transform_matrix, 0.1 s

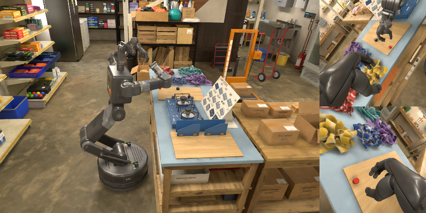R 456 159 85, -1 0 -100, 97 26 -1, 33, tips 15 23 124, 24 71 125, 6 71 125, -10 40 66, -21 39 60. L 334 403 242, 0 0 -100, -77 64 0, 53, tips 15 -13 124, 24 -81 125, 6 -81 125, -10 -40 66, -22 -39 59. Base. Camera -267 -1750 962, 30 82 -49, 94 -33 3
right matrix: -0.260 0.966 -0.012 0.456 0.966 0.260 -0.004 0.159 0.000 -0.013 -1.000 0.085; gripper: 0.033; thumb: 0.015 0.023 0.124; index: 0.024 0.071 0.125; middle: 0.006 0.071 0.125; ring: -0.010 0.040 0.066; little: -0.021 0.039 0.060
left matrix: -0.642 -0.767 -0.001 0.334 -0.767 0.642 0.004 0.403 -0.002 0.003 -1.000 0.242; gripper: 0.053; thumb: 0.015 -0.013 0.124; index: 0.024 -0.081 0.125; middle: 0.006 -0.081 0.125; ring: -0.010 -0.040 0.066; little: -0.022 -0.039 0.059
base: 0.000 0.000 0.000

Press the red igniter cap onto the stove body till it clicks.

right matrix: -0.276 0.961 -0.001 0.450 0.961 0.276 -0.006 0.182 -0.006 -0.002 -1.000 0.068; index: 0.023 0.071 0.125; ring: -0.010 0.040 0.067
left matrix: -0.642 -0.767 0.000 0.334 -0.767 0.642 0.004 0.402 -0.003 0.003 -1.000 0.242; thumb: 0.015 -0.012 0.124; index: 0.024 -0.080 0.125; middle: 0.006 -0.080 0.125; ring: -0.010 -0.040 0.065; little: -0.021 -0.039 0.059
